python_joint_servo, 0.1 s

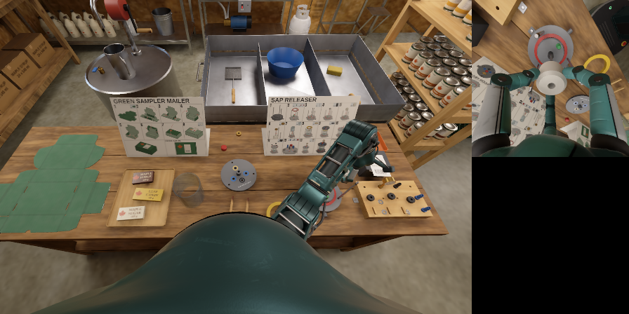R joints 41 36 84 -20 -85 -154, 454 -380 231, -1 0 -100, -30 95 0, 45, tips 0 -28 152, 27 16 152, -28 16 152. Torso joints 781. Base. Head 1 57. Camera 100 2 862, 54 1 -84, 3 -100 0
arm.servo_j([0.721, 0.629, 1.473, -0.348, -1.490, -2.684])
arm.gripper.move(0.045)
arm.move_thumb(0.000, -0.028, 0.152)
arm.move_index(0.027, 0.016, 0.152)
arm.move_middle(-0.028, 0.016, 0.152)
torso.move(0.781)
base.move(0.000, 0.000, 0.000)
head.move(0.026, 1.001)

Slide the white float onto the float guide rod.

arm.servo_j([0.721, 0.621, 1.459, -0.349, -1.469, -2.676])
arm.gripper.move(0.031)
arm.move_thumb(0.000, -0.013, 0.146)
arm.move_index(0.008, 0.004, 0.143)
arm.move_middle(-0.008, 0.004, 0.144)
